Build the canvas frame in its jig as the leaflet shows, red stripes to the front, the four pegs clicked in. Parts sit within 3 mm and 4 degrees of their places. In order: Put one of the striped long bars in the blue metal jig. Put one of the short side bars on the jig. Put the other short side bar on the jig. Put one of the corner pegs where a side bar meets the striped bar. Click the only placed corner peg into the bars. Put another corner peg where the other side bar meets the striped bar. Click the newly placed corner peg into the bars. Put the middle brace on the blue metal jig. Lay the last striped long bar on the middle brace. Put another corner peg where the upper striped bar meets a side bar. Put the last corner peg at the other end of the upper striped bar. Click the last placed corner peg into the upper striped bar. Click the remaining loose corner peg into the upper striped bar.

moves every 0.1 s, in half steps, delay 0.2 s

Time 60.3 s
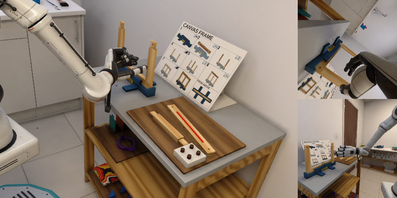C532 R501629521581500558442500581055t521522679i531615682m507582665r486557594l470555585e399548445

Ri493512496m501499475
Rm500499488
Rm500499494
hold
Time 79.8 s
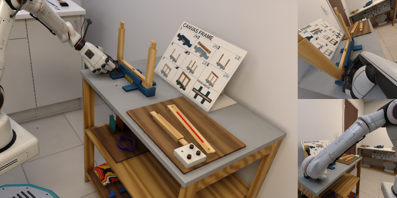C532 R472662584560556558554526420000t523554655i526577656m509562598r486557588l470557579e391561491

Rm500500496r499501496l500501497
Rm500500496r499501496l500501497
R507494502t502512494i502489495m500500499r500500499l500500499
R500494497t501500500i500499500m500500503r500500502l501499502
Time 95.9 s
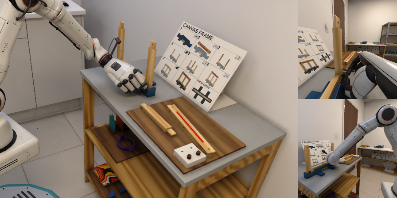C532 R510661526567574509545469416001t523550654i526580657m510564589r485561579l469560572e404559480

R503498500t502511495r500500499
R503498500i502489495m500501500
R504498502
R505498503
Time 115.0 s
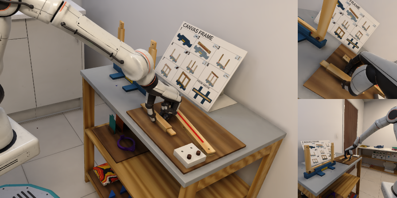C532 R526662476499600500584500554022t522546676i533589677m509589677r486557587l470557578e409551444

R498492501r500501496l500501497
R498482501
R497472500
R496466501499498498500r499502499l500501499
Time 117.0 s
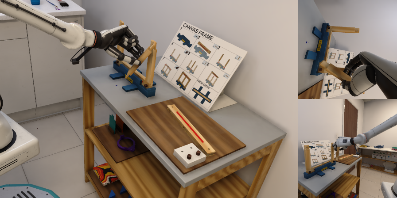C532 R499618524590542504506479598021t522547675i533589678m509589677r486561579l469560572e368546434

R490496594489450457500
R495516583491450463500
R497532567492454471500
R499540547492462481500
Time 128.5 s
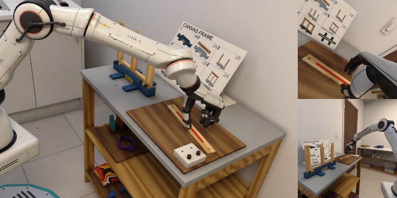C532 R559653457499600500591501541044t521534676i533600678m509600678r486557594l470556585e431563440

R497532500
R497526500
R497518500
R497506500
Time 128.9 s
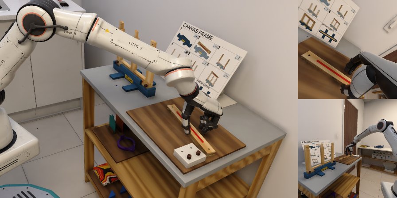C532 R559661457499600500591501541044t521534676i533600678m509600678r486557594l470556585e433565440

hold
hold
Rt500501500i500499500m500498500
Rt500507500i500493500m500492500
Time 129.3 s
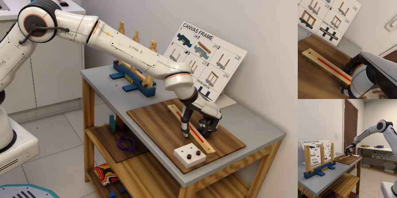C532 R559663457499600500591501541044t521534676i533600678m509600678r486557594l470556585e433565440

Rt500510500i500489500m500489500
Rt500510501i500490500m500495500
Rt500497501i500496500m500501500
Rt501511496i499495498m500494497r500500498l500500498
Rt503527491i498488496m500486495r500500496l500500496
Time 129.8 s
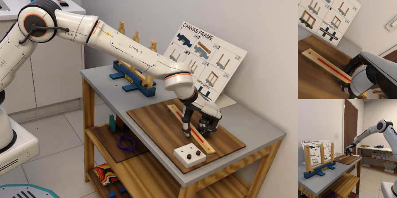C532 R559662457499600500591501541031t521540677i534592678m509592678r486557594l470556585e433565440

Rt504539486i498483494m499482493r500500496l501500496
Rr500500496l501501496
Rt504538486i497481494m499481493r500500496l501501496
Rr500500496
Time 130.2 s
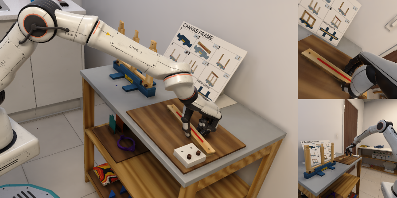C532 R559663457499600500591501541028t521542676i533591678m509591677r486557590l470556581e433565440

Rm499481492r500501496l500501497
Rt504536486m499481492r499501496l500501497
R497496500
R497490500t504537486r499501496l500501497
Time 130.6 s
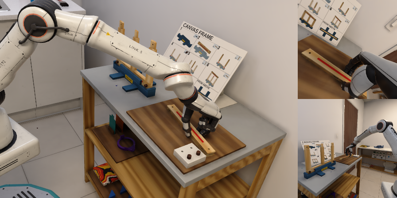C532 R559662457499600500591501541028t521542676i533591678m508591678r486558585l470557577e433565440

R497482500
R497470500
R496464501502500499500r500502498l500501499
R488456502506498498500
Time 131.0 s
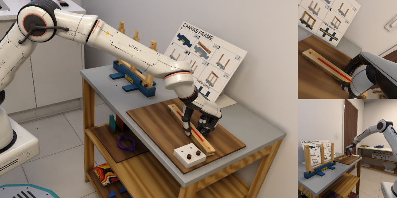C532 R559661457499600500591501541028t521542676i533591678m509591678r486559581l469559573e432564440

R478452505512496498500
R463438511520492497500
R450426517529486495500
R439416523535482490500
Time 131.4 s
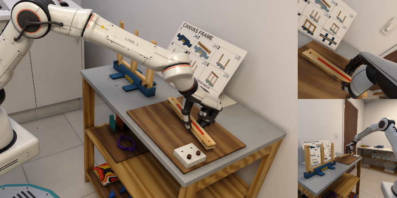C532 R556651458500600506590497543028t521542676i533591678m509591678r486560579l469560572e426560439

R434412532542480485500
R431412545545480480500
R433420551547480476500
R431428557546482471500
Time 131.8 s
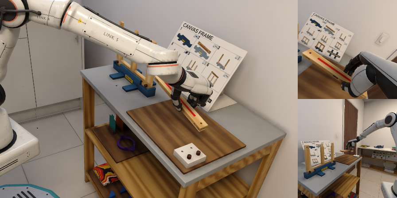C532 R545635464507596529584479551027t521542676i533591678m509591678r486560579l469560572e416554436

R434434562546486468500
R436440571544490465500
R438446577543494464500
R439450584539500462500
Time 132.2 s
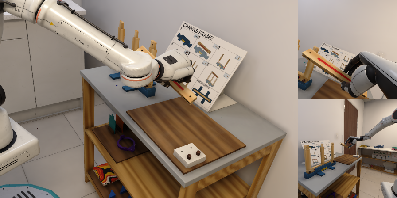C532 R530615480524574562566441546027t521542676i533591678m509591678r486560579l469560572e400548437

R440456588537504460500
R442462592533506461500
R446468596529510462500
R448472602524514466500
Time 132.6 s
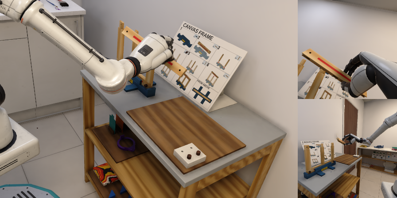C532 R518603499544545578544414525027t521542676i533591678m509591678r486560579l469560572e392546441

R450476608520516467500
R454478610515520468500
R460484611512522470500
R463492608507524474500
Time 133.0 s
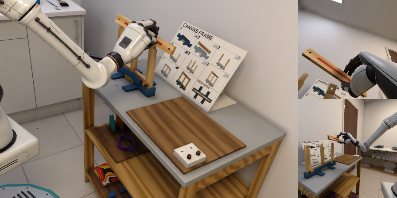C532 R509596518560522577524403508027t521542676i533591678m509591678r486560579l469560572e391546444

R468500602505524478500
R475508584503520485500
R480516565501516489500
R486516537499510493500
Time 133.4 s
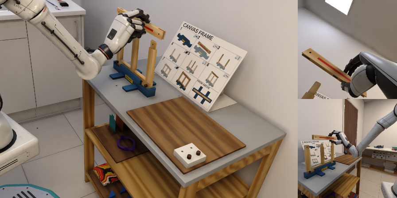C532 R501593543578503562504400500027t521542676i533591678m509591678r486560579l469560572e397549457

R492518516
R498508504
hold
R499498498
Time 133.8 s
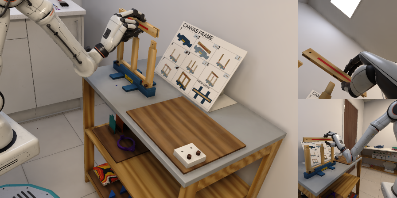C532 R499597550583500556500400500027t521542676i533591678m509591678r486560579l469560572e400551463

hold
hold
Rt503537486i498481494r500501500
hold
hold
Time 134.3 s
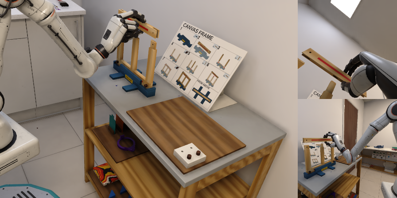C532 R499597550582500557500400500027t521542676i533591678m509591678r486560579l469560572e400551463

R500498497
R502498496
hold
hold
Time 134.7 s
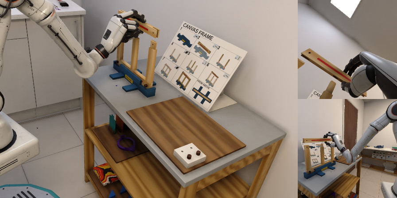C532 R499597550582500557500400500027t521542676i533590678m509591678r486561580l469560572e400551463

hold
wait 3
R498506497503502498500
R498512497
R497514500503502498500
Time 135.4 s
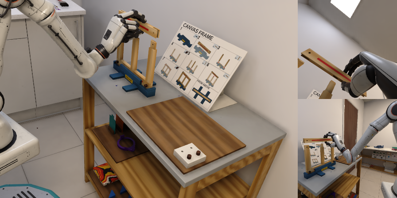C532 R499597549582499557499400499027t521542676i533590678m509591678r486561580l469560572e401551463

R497510500503502498500
R500506500
hold
hold
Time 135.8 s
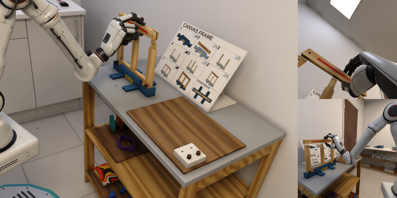C532 R499600549583497556498400498027t521542676i533590678m509591678r486561580l469560572e404553466

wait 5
R499502498
R499504498
R499506498
R499508498
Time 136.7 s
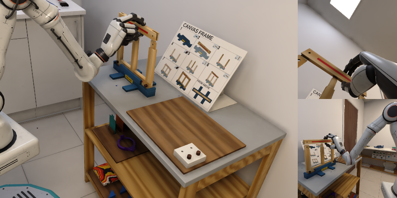C532 R499601549583497556498400498027t521542676i533590678m509591678r486561580l469560572e404553467

R499510498
R499506498
R500502497
hold
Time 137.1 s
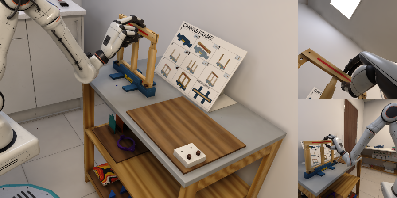C532 R499603550583497556498400498027t521542676i533590678m509591678r486561580l469560572e405554468

hold
hold
R499500498
R499504498
R499508498
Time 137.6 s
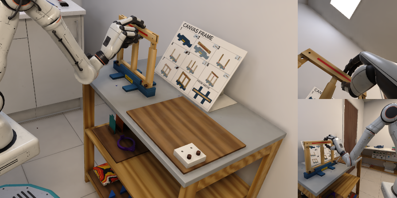C532 R499603549583497556498400498027t521542676i533590678m509591678r486561580l469560572e405554468

R502510499502500499500
R502510499
R500510500
R499508498
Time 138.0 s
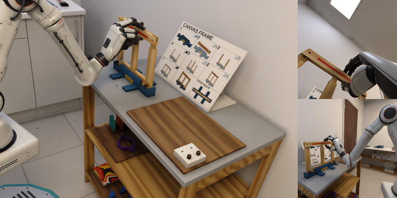C532 R499606549583497556498400497027t521542676i533590678m509591678r486561580l469560572e407555470

R498510497
R498510497
R499510498
R500508500
